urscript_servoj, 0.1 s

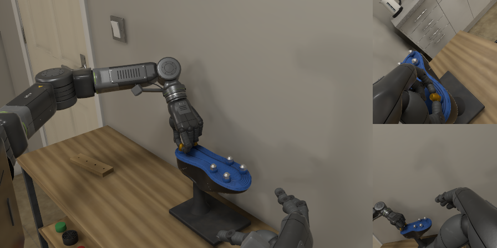R joints 37 38 -15 108 -76 53 -147, 463 -99 356, -21 95 -22, 93 27 25, 96, tips 15 -12 123, 21 106 124, 4 106 125, -13 107 122, -28 104 102. L joints 97 69 -94 72 128 -82 -78, 466 418 204, 0 -1 -100, -19 98 -1, 6, tips 18 -31 106, 19 -61 108, 7 -44 65, -10 -41 58, -22 -41 52. Torso joints 305. Base. Camera 246 -622 785, 20 88 -43, 97 -24 -6
servoj([0.6526, 0.6607, -0.2572, 1.8884, -1.3315, 0.9199, -2.5648]) # right
rq_move(0) # right
set_thumb([0.015, -0.012, 0.123]) # right
set_index([0.021, 0.106, 0.124]) # right
set_middle([0.004, 0.106, 0.125]) # right
set_ring([-0.013, 0.107, 0.122]) # right
set_little([-0.028, 0.104, 0.102]) # right
servoj([1.6882, 1.2013, -1.6442, 1.2618, 2.2320, -1.4314, -1.3626]) # left
rq_move(239) # left
set_thumb([0.018, -0.031, 0.106]) # left
set_index([0.019, -0.061, 0.108]) # left
set_middle([0.007, -0.044, 0.065]) # left
set_ring([-0.010, -0.041, 0.058]) # left
set_little([-0.022, -0.041, 0.052]) # left
set_torso([0.305])
set_base([0.000, 0.000, 0.0000])

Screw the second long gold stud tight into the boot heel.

servoj([0.6521, 0.6613, -0.2567, 1.8902, -1.3319, 0.9194, -2.5638]) # right
servoj([1.7023, 1.3240, -1.6474, 1.4637, 2.1067, -1.1891, -0.9521]) # left
rq_move(226) # left
set_thumb([0.018, -0.027, 0.106]) # left
set_index([0.019, -0.065, 0.108]) # left
set_ring([-0.010, -0.042, 0.058]) # left
set_base([0.000, 0.000, 0.0001])
